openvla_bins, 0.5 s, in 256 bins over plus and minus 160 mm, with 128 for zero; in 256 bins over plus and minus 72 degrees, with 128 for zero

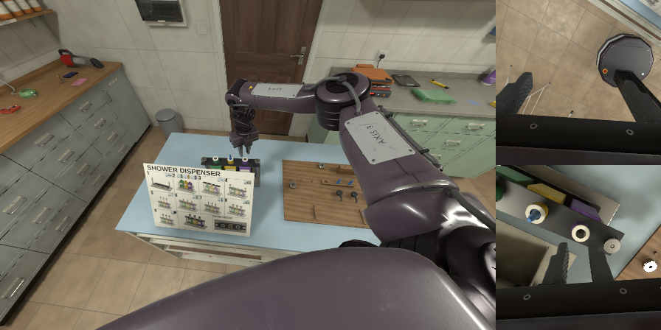R -15 -57 740, 0 61 79, 89 -36 28, 24. L -540 150 254, 0 62 79, 95 -24 18, 110. Base. Head -17 52. Camera 752, 0 -61 -79

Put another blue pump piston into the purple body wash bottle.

227 150 141 128 128 127 55 128 128 128 128 128 128 255 128 128 128 128 128
